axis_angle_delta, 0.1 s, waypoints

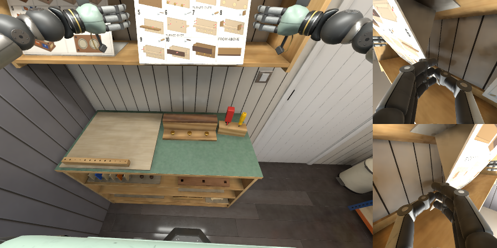R 765 -236 1548, 73 68 -1, -68 73 1, 0, tips 0 -8 144, 23 2 146, 0 6 147, -23 2 146. L 753 256 1550, 74 -67 -1, 67 74 0, 0, tips 0 7 144, 23 -4 146, 0 -7 148, -23 -2 146. Base. Head 2 47. Camera 138 3 1643, 68 3 -73, 4 -100 0

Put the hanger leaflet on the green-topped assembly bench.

right position: 3.1 0.4 0.4; rotation: -0.06 -0.75 -0.66 1.2; thumb: 0.0 0.3 -0.1; index: 0.0 0.0 0.0; middle: 0.0 -0.4 -0.2; ring: 0.0 0.0 0.0
left position: 3.5 -0.4 0.4; rotation: -0.12 -0.99 0.09 0.8; thumb: 0.0 -0.2 0.0; index: 0.0 0.0 0.0; middle: 0.0 0.3 -0.2; ring: 0.0 0.0 0.0
base: 0.0 0.0 0.0
head: -0.1 0.0
